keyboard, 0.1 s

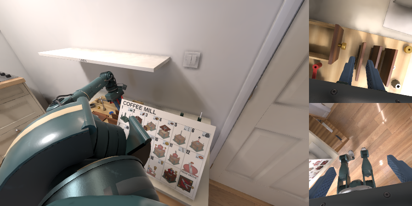R 382 139 -12, 0 100 0, 54 0 -84, 110. L -224 444 599, 24 97 -9, -40 1 -92, 25. Base. Head 57 34. Camera 557, 0 56 83, 100 0 0

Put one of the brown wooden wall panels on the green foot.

L> a1 f10
